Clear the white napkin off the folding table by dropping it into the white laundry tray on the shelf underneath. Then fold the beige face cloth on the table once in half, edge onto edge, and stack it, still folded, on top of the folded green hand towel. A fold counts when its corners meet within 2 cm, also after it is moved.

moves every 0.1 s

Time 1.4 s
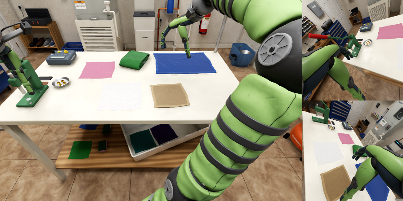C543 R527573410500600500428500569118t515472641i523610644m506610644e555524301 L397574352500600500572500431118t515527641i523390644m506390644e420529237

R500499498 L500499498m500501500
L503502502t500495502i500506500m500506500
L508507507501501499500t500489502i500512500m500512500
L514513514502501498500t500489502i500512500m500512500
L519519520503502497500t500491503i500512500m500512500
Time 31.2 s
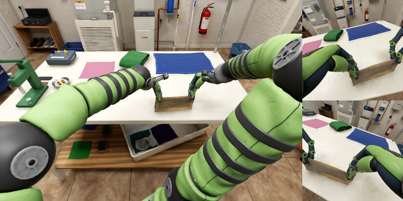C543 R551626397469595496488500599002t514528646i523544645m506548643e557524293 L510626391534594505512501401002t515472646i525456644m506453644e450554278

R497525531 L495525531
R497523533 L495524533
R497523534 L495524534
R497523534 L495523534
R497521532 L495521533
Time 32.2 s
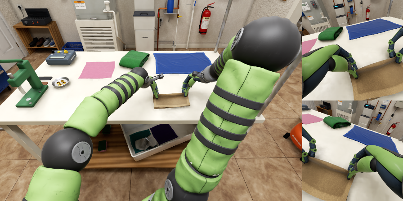C544 R549647415469595496489500599009t515529647i523552644m506555643e553536319 L508647410534594504511500401009t515471646i524448643m506446643e454586293

Rt500491500i500512500 Lt500509500i499489500
Rt500496500i500503500m500502500 Lt500504500i499496500
Rt500499500 Lt500501500i500500501
hold
Rt500501500 Lt500497500i500500499m500501500
Lt500492500i500502498m500502499
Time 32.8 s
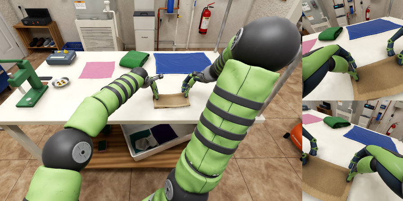C544 R550647415469595497489500599024t515521647i523561644m506561644e553537319 L508647410534594504511501401023t515477647i523439643m506440643e454587293

Li500502499m500503499
Lt500496500m500502500
hold
Lm500501501
R500494502500501500500t500494500i500505500m500505500 L499494502t500502500i500499501m500500501
R499486508500503499500m500506500 L497485507t500508500i500495501m500495500
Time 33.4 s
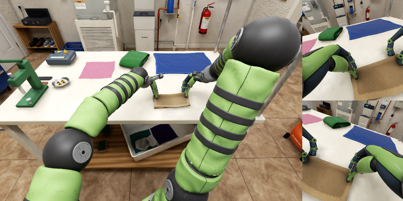C544 R550647415469595497489500599026t515521647i523562644m506562644e553537319 L508646410534594504511501401016t515472647i523441643m506442644e454587294

R498477510499508499500i500505500m500505500 L492472507500501501500t500515500i500489501m500488500
R498472506497514498500 L484458500500503503500t500516500i500489501m500487500
R499471501496519497500 L473454487500505507500i500492500
R499474497496522497500 L462458474500508511500i500497500
R498481496497523496500 L454468466500510514500
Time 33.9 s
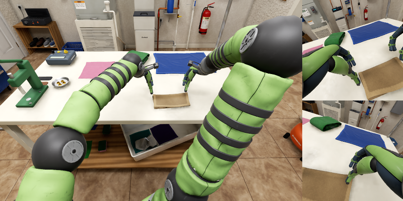C544 R549637417472596498511505599036t515516647i523567644m506566644e554535312 L499631408527596502505501400046t515490647i523429644m506428644e451583292

R498489494497523496500 L450476462500512516500
R498496493497522496500 L450480461500512516500e461456471
R498500492497522497500 L452481461500512516500
R498502492497522497500 L457483465500510514500
R498502492497523497500 L465485471500508512500
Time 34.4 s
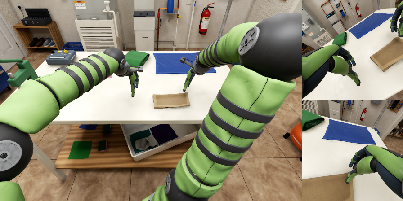C543 R548628414476597501539508592036t515516647i523567644m506566644e552525306 L479616392506600501490501400047t515490647i523429644m506428644e438557278

R498503492496524496500 L475490479499506508500
R498503492496524496500 L486494487
R498503492496524496500
R498502492497524496500 L498498497
R498502492497524496500
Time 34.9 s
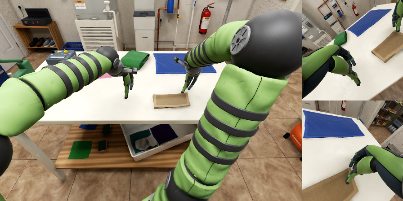C543 R548630412482598502565510576036t515516647i523567644m506566644e548524307 L474615388501600500486500401047t515490647i523429644m506428644e434552274

R498502491497523496500
R498502491496523496500
R498502492496523496500
R497502492496523496500
R498503492496523496500
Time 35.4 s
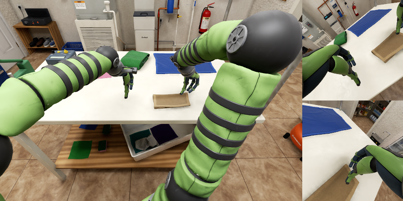C543 R547631409488599502586509550036t515516647i523567644m506566644e548525311 L473615388501600500486500401047t515490647i523429644m506428644e434552274

R497503491496523497500
R498503491496523497500
R497503492496522497500
R498503493496520497500
R498502494497516497500
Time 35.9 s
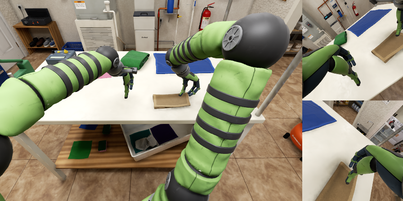C543 R547633406493600500598507521036t515516647i523567644m506566644e549528319 L474615388501600500486500401047t515490647i523429644m506428644e434552274

R499501496498510498500
hold
hold
hold
R499504499
R499510499500501500500
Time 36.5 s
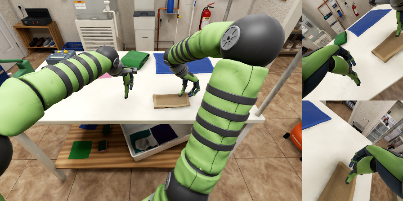C543 R547634405494600499599506512036t515516647i523567644m506566644e549529322 L473615388501600500486500401047t515490647i523429644m506428644e434552274

R498515499500502500500
R498517499
R498516499500502500500
R498515499
R499510499
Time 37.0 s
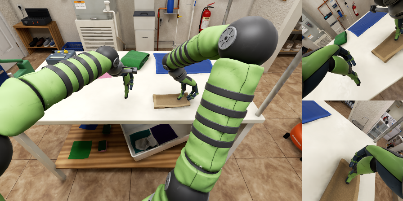C543 R546640405494600499599506510036t515516647i523567644m506566644e550531326 L473615388501600500486500401047t515490647i523429644m506428644e434552274

hold
hold
hold
Rt500505500i500495500m500495500
hold
Rt500505500i500495500
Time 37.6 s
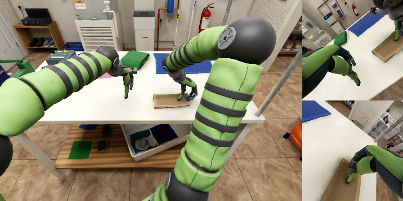C543 R546641406495600499599506509029t515518647i523563644m506563643e550531327 L473615388501600500486500401047t515490647i523429644m506428644e434552274

Rt500505500i500495500m500496500
Rt500505500i500495500m500496500
Rt500505500i500495500m500496500
Rt500505500i500495500m500496500
Rt500505500i500495500m500496501
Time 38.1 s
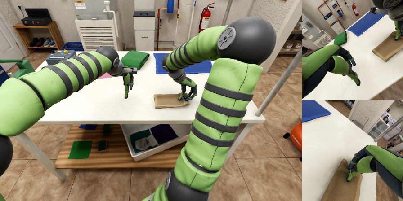C543 R546641406494600499599506509018t515523647i523556644m506557643e550531327 L474615388501600500486500401047t515490647i523429644m506428644e434552274

Rt500505500i500495500m500496501
Rt500505500i500495500m500496500
Rt500505500i500495500m500495500
Ri500495500m500495500
Rt501500500i500494500m500495500
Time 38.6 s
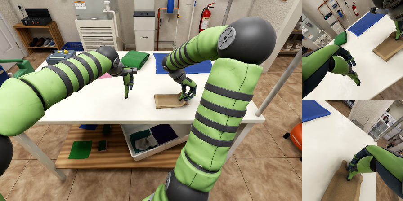C543 R546641406494600499599506509011t514525646i523550644m506551644e550531327 L474615388501600500486500401047t515490647i523429644m506428644e434552274

Ri500494500m500494500
Ri500493499m500494500
Ri499497499m500494500
Ri499497499m500498499
Rt501508500i498494497m499497498
Rt501515500i497490495m499496497
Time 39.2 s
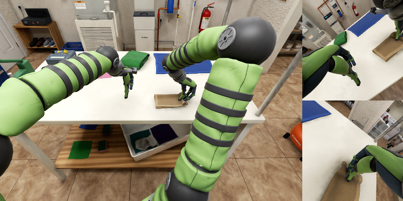C543 R546641406494600499599506509007t514523646i524545645m506546644e550531327 L473615388501600500486500401047t515490647i523429644m506428644e434552274

Rt501520500i496487494m499494497
hold
Rm500494497
R500500498
R500499498
R499493498
R497484498
R495475498
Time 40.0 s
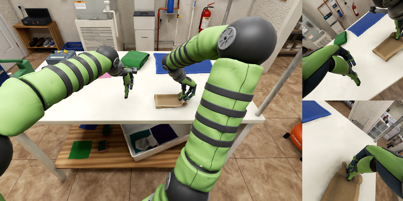C543 R545640406494600499599506509005t514525647i523544644m506546644e550531326 L474615388501600499486500401047t515490647i523429644m506428644e434552274

R494470498
R495474498
R497483499
hold
hold
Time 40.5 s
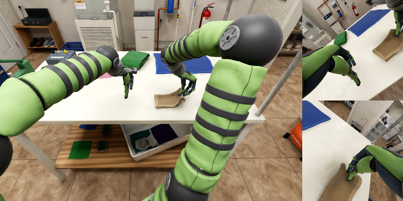C543 R544632405494600499599506509005t514525647i523544644m506546644e549529322 L474615388501600500486500401047t515490647i523429644m506428644e434552274

hold
hold
R498487498501500498500 L491497495502499500500
R496474498501500496500 L481494491504498500500
R494457498501500493500 L469491487505496500500
R492446498501500492500t502518499 L463490485506495500500
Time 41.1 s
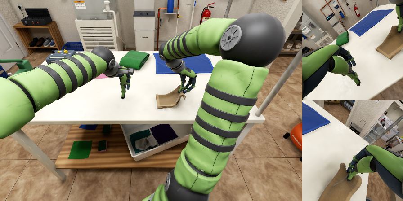C543 R543626408498600500600502509005t514525647i523544644m506546644e548529323 L469614389501600503488503401047t515490647i523429644m506428644e431550273

R491439498501500490500 L460489484506495500500
R489435498501500490500 L459489484507495500500
R484437502501497489500t502519499 L458489484507495500500
R477442508502494490500m499493496 L459489484507495499500
R467458517503487491500 L458489483507494499500
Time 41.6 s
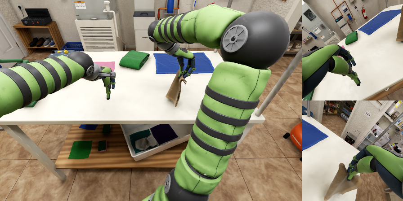C543 R539601406512599502599488512005t514525646i523544645m506546645e547527317 L453609381500599512495512401047t515490647i523429644m506428644e424541258

R457475526503482493500 L460489484506495499500
R451489531503478495500e498510529 L464490485506495500500
R449496534504476496500 L471492488505496500500
R449499534504475496500 L482495492
R449499534504475496500 L491497495
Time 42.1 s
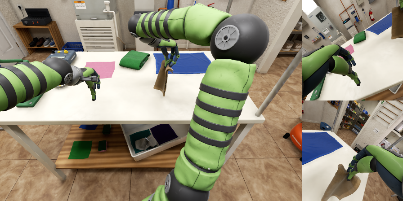C543 R520595421518598510590479538004t515525646i523544645m505546644e545531329 L439607378500598520502520402047t515490647i523429644m506428644e420536251

R448499534504475497500
R448499535504475497500
R449499534504475497500
R449500534504475497500
R449500534504475497500e489518529
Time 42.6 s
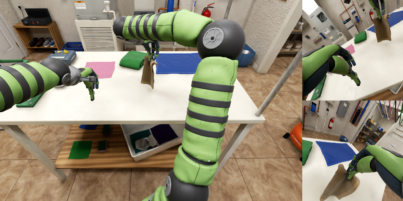C543 R499595436517596521571473565004t515525647i523545645m505545644e542536341 L438606378500598520502520402047t515490647i523429644m506428644e419536250

R449499534504476497500e489520529
R449499534504476496500e488520529
R449499535505475496500e487519527
R450500536505475496500e486520527
R452501538505476497500
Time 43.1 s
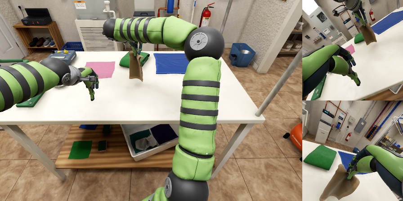C543 R478595451514594531544466583004t516525647i523545645m505545644e537544352 L438606378500598520502520402047t515490647i523429644m506428644e419536250

R458503541506478497500
R464506544508481496500
R474509546509484496500
R482512548510488496500
R492514548511492497500
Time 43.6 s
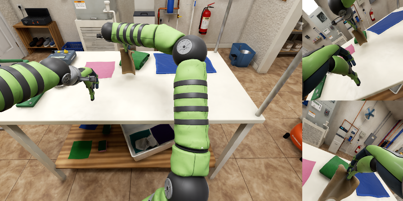C544 R465605469510590542520457588004t517526647i523545645m505544644e530561361 L438613378500598520500520402047t515490647i523429644m506428644e418543250

R499516548512495498500e492528523
R505516546512497498500
R507517544512499498500i496487493
R508517542512499498500
R508518540511500498500
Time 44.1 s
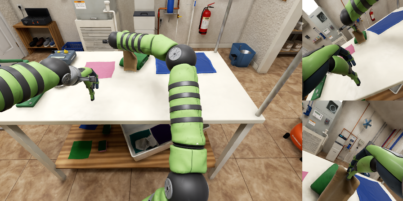C544 R466612489511582556515443581003t516526647i523545645m505544644e526571369 L438613378500598520500520402047t515490647i523429644m506428644e418543250

R508518538511500498500
R508518537510500498500
R507518534509500499500
R506518533508500499500
R506518530508500499500
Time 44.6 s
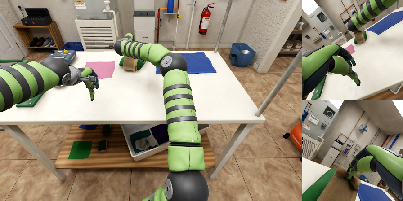C544 R470619505513574566514433573003t516526647i523545645m505544644e522582376 L438613378500598520500520402047t515490647i523429644m506428644e418543250

R505519529508499499500
R506519528507499499500
R506519528507500499500
R506518528507500499500
R505518528507500498500
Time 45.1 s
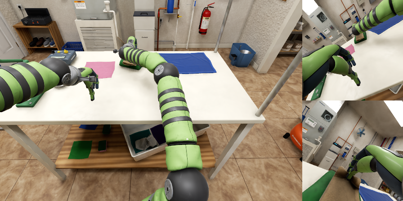C544 R472627517514568572513426567003t516526647i523545645m505544644e516595380 L438613378500598520500520402047t515490647i523429644m506428644e418543250

R505517525507500498500
R504514522506500499500
R503508514t500511500i499494496m501501498
R502502507t499499501i501509499m501512500
R501498501t499491500i500515498m500513499
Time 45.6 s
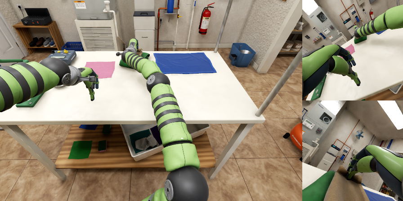C544 R473632526515563576512422562006t516527647i523548645m506548643e509608383 L439613378500598520500520402047t515490647i523429644m506428644e418543250

R500496499t499488500i500519499m500516500
R500495499t499488499i500515500m500512500
R500496498t499488499i500507501
R500496498i500501500
R500496498t499490499
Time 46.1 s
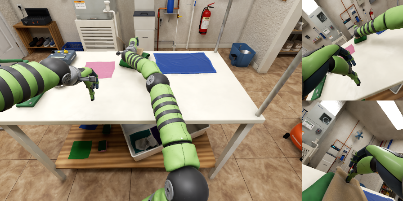C544 R474631526515562577512422561033t515518647i523566644m506566643e509607383 L439613378500598520500520402047t515490647i523429644m506428644e418543250

R500496498
R499496498t499492498
R499496497
R499496497
R500496497t500496499m500499500
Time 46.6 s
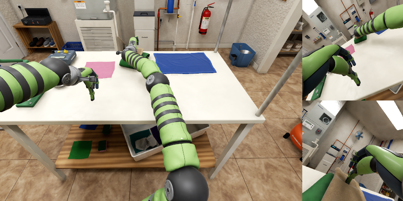C544 R473630526515562577512422561037t515514646i523566644m506566643e509607382 L439613378500598520500520402047t515490647i523429644m506428644e418543250

hold
Rt500497499
Rt500498499
hold
Rt499499499
Rt499500499
Rt500501500
Rt500501500
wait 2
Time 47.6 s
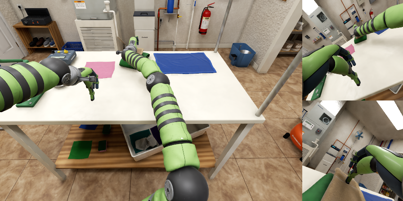C544 R474629526515562577512422561034t515516646i523566644m506565643e509607382 L439613378500598520500520402047t515490647i523429644m506428644e418543250

R500487496t500494499i500506500m500506500
R500475493t500488499i500511500m500512500e505489499
R501462486499500500500t500483498i500516500m500516500
R502458477497500500500t500486498i500512500m500513500 L500499498
R505460463494500501500i500507500
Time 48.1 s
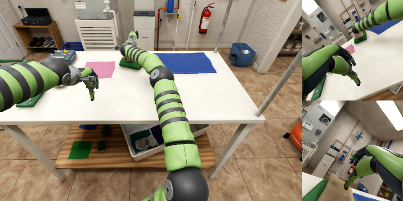C543 R472614524514563576511422562064t515502645i523581644m506581643e512593383 L438607379500598520502520402047t515490647i523429644m506428644e420536250

R507468450491500502500
R509476439489500502500
R510481434488500502500
R510484432487500502500e539445468
R511485431486500502500e535450466
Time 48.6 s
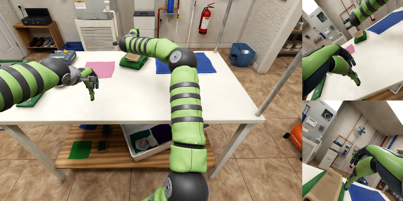C544 R477611498512574566514433573068t515499645i523583644m506584643e529574371 L438613378500598520500520402047t515490647i523429644m506428644e418543250

R511486431486500502500
R511486431486500502500
R510486434487500502500
R509486438487500502500
R508489449489501502500
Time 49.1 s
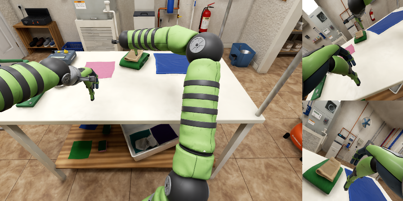C543 R479599472509585552514447584068t515499645i523583644m506584643e540549357 L438606378500598520502520402047t515490647i523429644m506428644e419536250

R506491460492500502500
R504495476495500501500
R502497487
hold
hold
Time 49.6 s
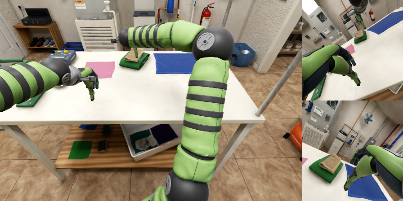C543 R481598464508588547515452586068t515499645i523583644m506584643e542543349 L438606378500598520502520402047t515490647i523429644m506428644e419536250

hold
hold
hold
hold
hold
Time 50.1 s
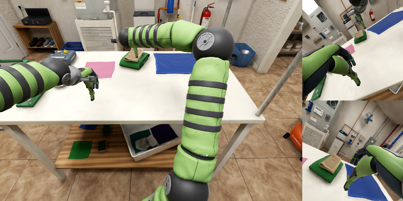C543 R481598464508588547515452587068t515499645i523583644m506584643e542543349 L438606378500598520502520402047t515490647i523429644m506428644e419536250

hold
hold
hold
hold
hold
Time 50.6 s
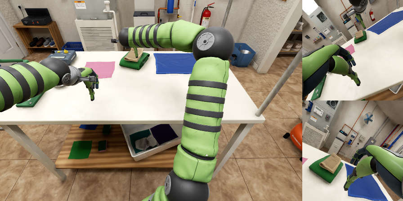C543 R481598464508588547515452587068t515499645i523583644m506584643e542543349 L438606378500598520502520402047t515490647i523429644m506428644e419536250

done
